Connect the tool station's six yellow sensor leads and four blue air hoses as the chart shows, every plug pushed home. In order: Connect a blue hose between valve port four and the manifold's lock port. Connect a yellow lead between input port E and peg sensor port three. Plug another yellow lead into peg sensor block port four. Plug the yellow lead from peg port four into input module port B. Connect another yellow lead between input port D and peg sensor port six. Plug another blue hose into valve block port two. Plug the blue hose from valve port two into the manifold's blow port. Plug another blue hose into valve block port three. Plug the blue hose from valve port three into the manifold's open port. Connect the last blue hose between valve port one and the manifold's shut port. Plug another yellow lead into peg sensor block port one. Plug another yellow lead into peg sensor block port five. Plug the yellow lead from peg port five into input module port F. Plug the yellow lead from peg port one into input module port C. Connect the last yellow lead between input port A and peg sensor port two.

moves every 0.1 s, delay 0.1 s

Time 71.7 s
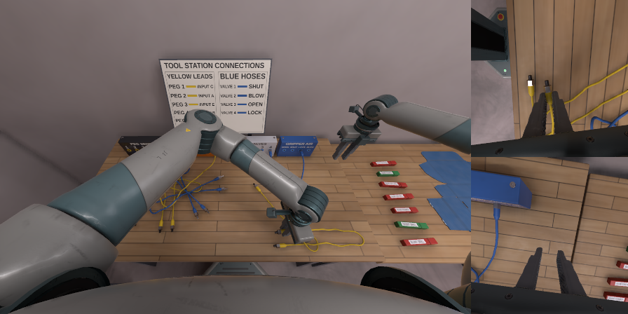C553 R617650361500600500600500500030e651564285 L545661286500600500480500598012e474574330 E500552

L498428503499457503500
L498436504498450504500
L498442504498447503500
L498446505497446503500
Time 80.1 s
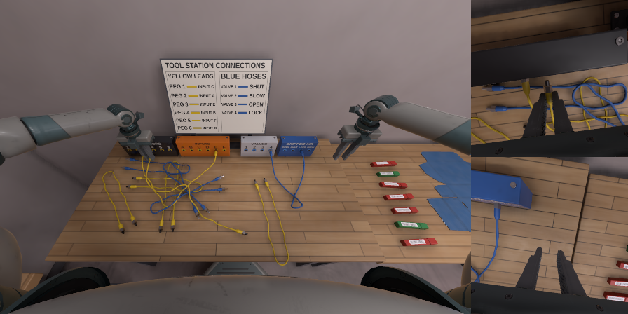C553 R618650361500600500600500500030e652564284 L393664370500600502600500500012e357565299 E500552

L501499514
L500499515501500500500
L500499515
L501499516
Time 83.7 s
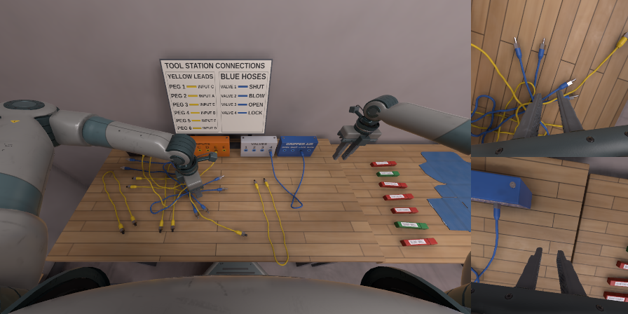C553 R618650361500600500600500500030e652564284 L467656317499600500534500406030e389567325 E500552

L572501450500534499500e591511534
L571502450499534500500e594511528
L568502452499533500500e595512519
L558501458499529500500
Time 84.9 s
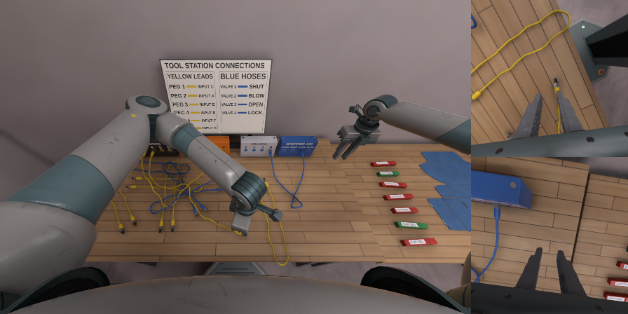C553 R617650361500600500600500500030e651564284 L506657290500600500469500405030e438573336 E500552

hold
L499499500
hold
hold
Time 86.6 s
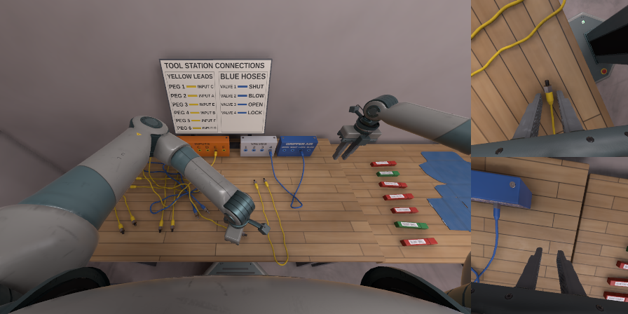C553 R617650361500600500600500500030e651564285 L501676287500600500468500405030e433588332 E500552

hold
hold
hold
L499497499
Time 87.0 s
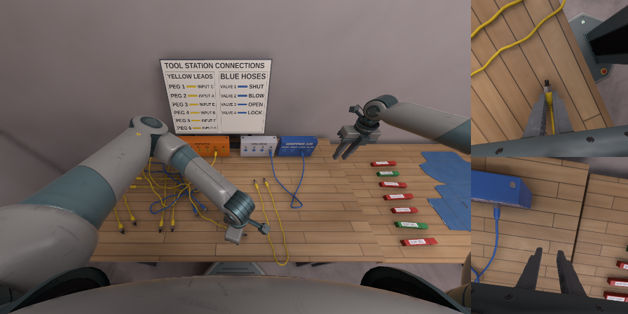C553 R617650361500600500600500500030e651564285 L501676287500600500468500405013e433587332 E500552

L499485499
L498469500500499500500
L494451506500495500500
L487440515500489500500e481453511
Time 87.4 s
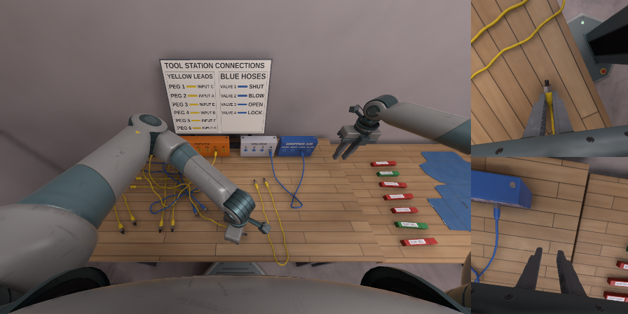C553 R617650361500600500600500500030e651564284 L501670287500600500468500405013e432582334 E500552

L475444530500478501500
L463456543500468501500
L454471554500460500500
L450482560500457500500
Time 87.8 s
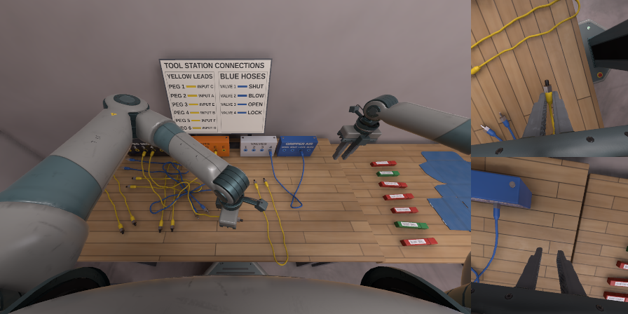C553 R617650361500600500600500500030e651564285 L493652298500600500494500400013e415568335 E500552

L449490562500455500500
L449494563500455500500
L449497563501454500500
L448498563501454501500e449491475
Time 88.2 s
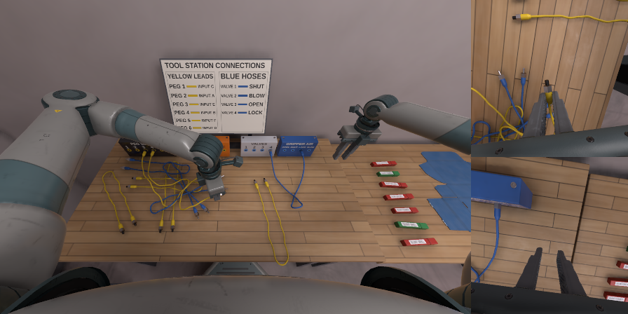C553 R618650361500600500600500500030e652564284 L477649319500600499545499411013e391565326 E500552

L448498563501454501500
L448498563501455501500
L448498563501455500500
L448499563501455500500
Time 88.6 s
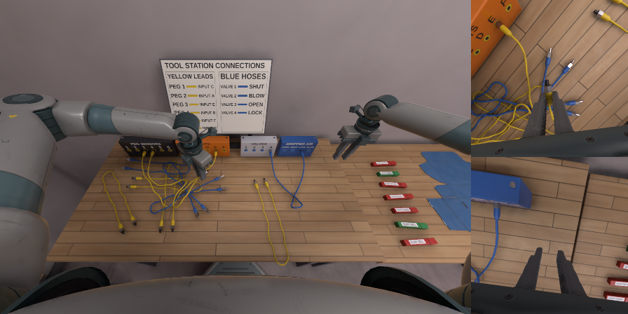C553 R618650361500600500600500500030e652564284 L459649340500600499584500446013e378563319 E500552

L450502562501456500500e485500489
L455509558501460500500e494504495
L469521545502473500500e502510500
L484533531
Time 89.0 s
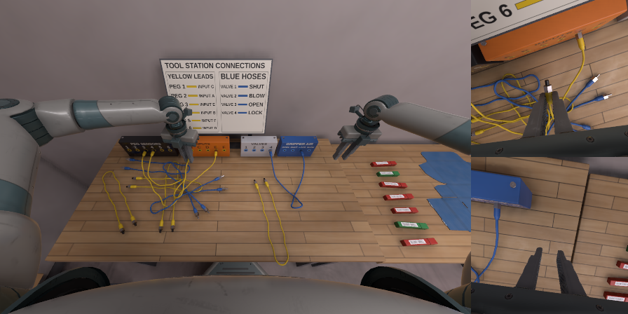C553 R618650361500600500600500500030e652564284 L444650361501600499600499493013e374563316 E500552

L494538519502495501500
L499536512
L500524506
L501512502501501500500
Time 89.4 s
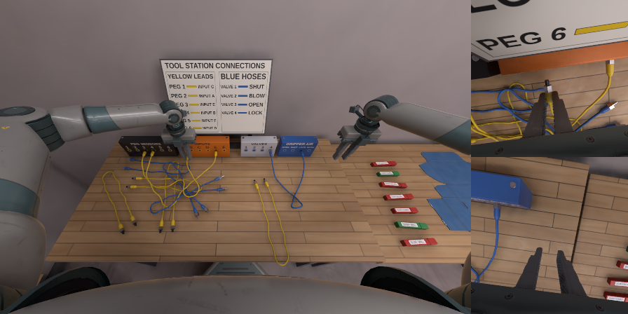C553 R618650361500600500600500500030e652564284 L441662368500600500600500501013e377570317 E500552

L500503500
hold
hold
hold
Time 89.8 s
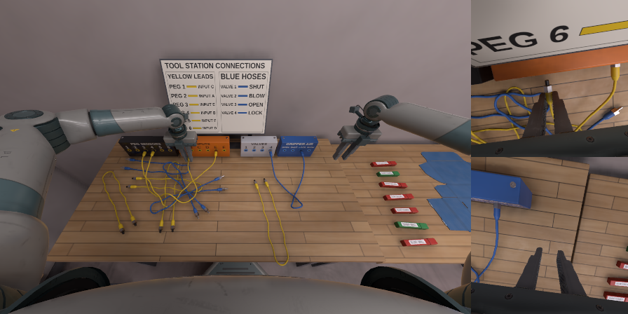C553 R618650361500600500600500500030e652564284 L441664368500600501600500500013e377571317 E500552

hold
L502499502
L504499506
L503499510
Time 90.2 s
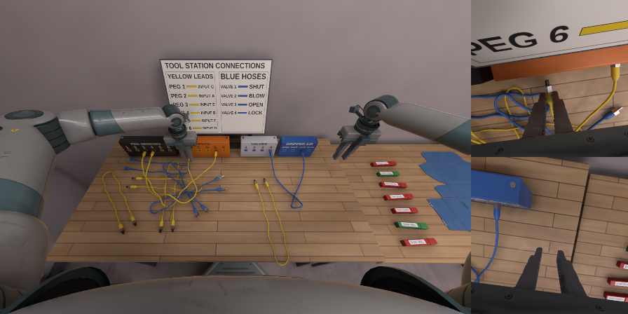C553 R618650361500600500600500500030e652564284 L441664369500600501600500500013e378571317 E500552

L502499513
L500499515
L500499515
L499499515
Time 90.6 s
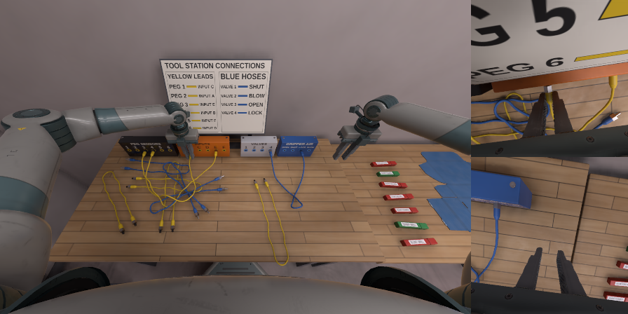C553 R618650361500600500600500500030e652564284 L442664373500600500600500500013e381571319 E500552

L500499516
L500499514
L500500511
L499500503
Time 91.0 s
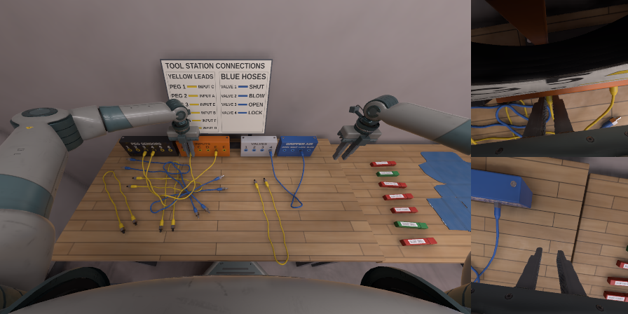C553 R618650361500600500600500500030e651564285 L442664377500600499600500500013e384572322 E500552

L499500498e497497499
L499499497
L500499497
L500499497
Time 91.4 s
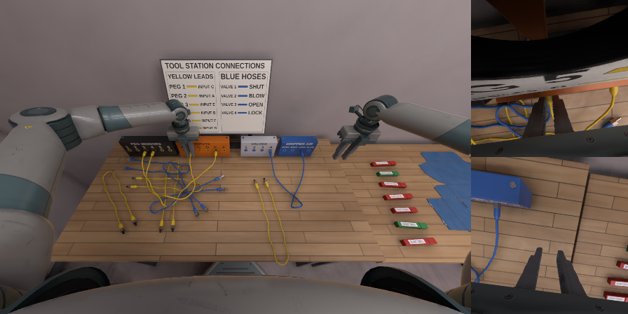C553 R618650361500600500600500500030e652564284 L442664376500600501600500500013e382571320 E500552

hold
hold
hold
hold
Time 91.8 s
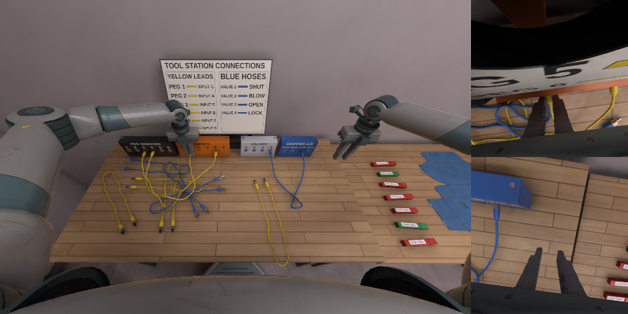C553 R618650361500600500600500500030e652564284 L442664376500600501600500500013e382570320 E500552

hold
hold
L500499497499500500517
hold
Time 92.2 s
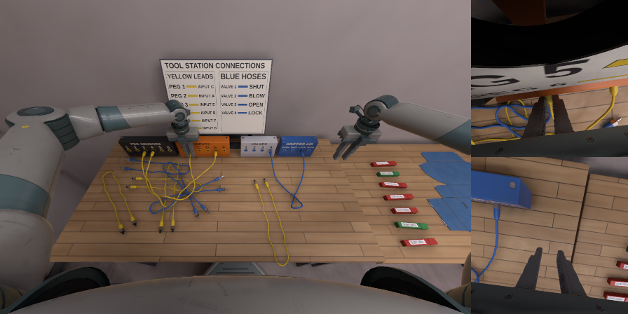C553 R618650360500600500600500500030e652564284 L442664375500600501600500500013e382570320 E500552

hold
hold
L499497497
R497499499 L499488488
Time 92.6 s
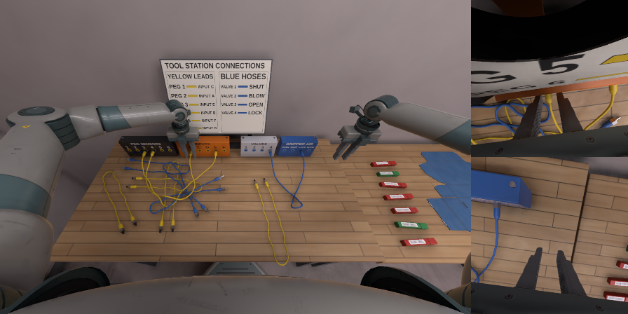C553 R618650361500600500600500500030e652564284 L442664375500600500600500500030e382571320 E500552

R492499497500499500500 L501476476
R473501493500497500500 L508468464500498499500
R451503488500495500500 L515468456500496499500
R431505484500493499500e485506523 L522476458499494500500
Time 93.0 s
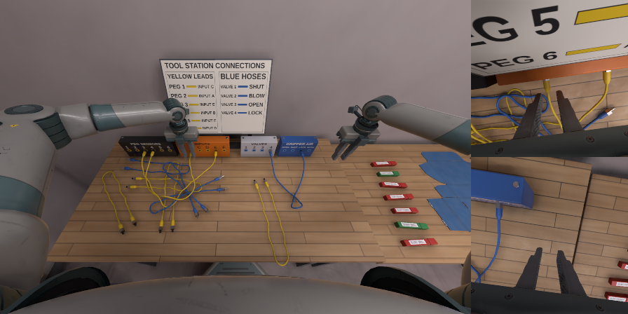C553 R613650360500600500600500502030e651565286 L444657367500600501600500501030e377566317 E500552

R421506481500492499500e481508528 L525486463499493500500
R415506481500491500500e476509533 L527493468499492500500e510498508
R414507480500491500500e472512536 L528495470499492500500
R414507480500491501500e466515539 L528495471499493500500
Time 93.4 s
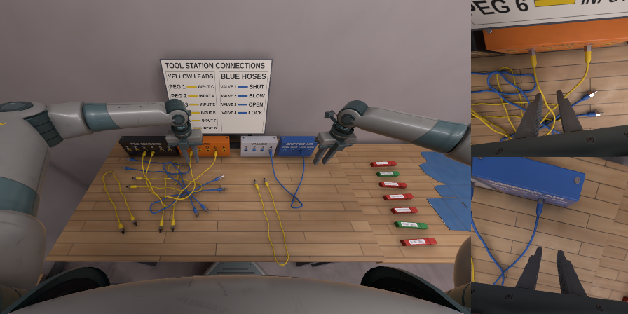C553 R587653354501600500599499511030e644568296 L453652356500600501600500510030e379565319 E500552

R414507479500491501500e461516541 L528494471500493500500
R415507479500491501500e456517542 L528495471500493500500
R418506480500492500500e451518542 L527495472500493500500
R429505483500493500500e455515536 L523496476499494499500
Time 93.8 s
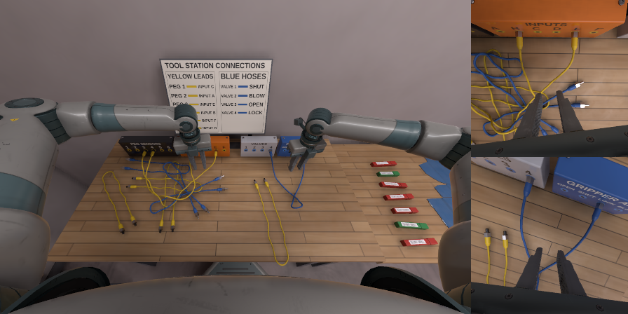C553 R559655348500600500598500521030e630573309 L462650346500600501598500518030e383565322 E500552

R443504486500494501500e461512528 L518496481499495499500
R465502491 L511498487
hold
R495500497
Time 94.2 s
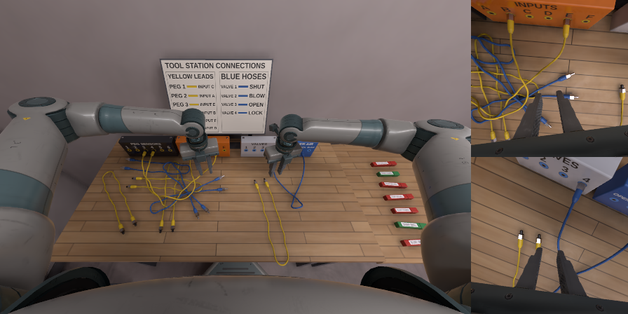C553 R541657343500600500596500527030e621576316 L468650340500600500597500523030e387566323 E500552

hold
R499499499500500500500 L500499499
R499499499
hold
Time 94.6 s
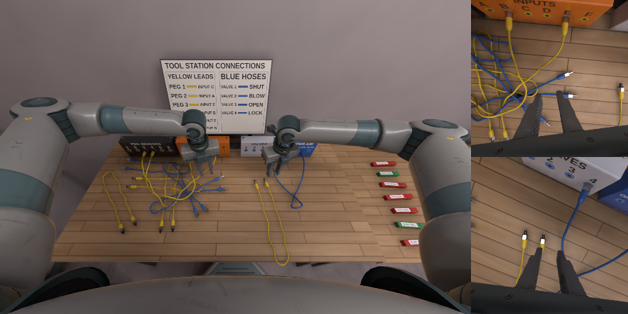C553 R540657343500600500596500527030e620576317 L468650340500600500597500523030e386566323 E500552

R497506496
R493517491500499500500
R490530487
R490538487500499500500
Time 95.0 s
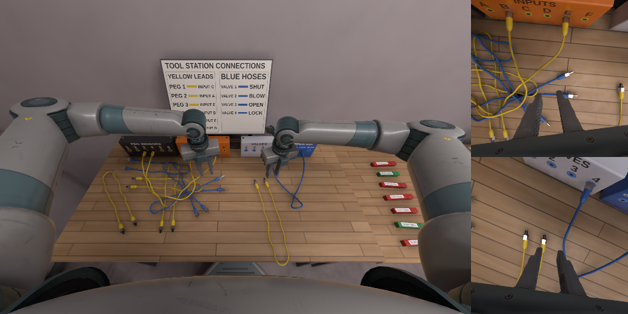C553 R539660342500600500596500528030e618580317 L468650340500600500597500523030e386566323 E500552

R492539490500499500500
R495535494
R498526497
R500515498
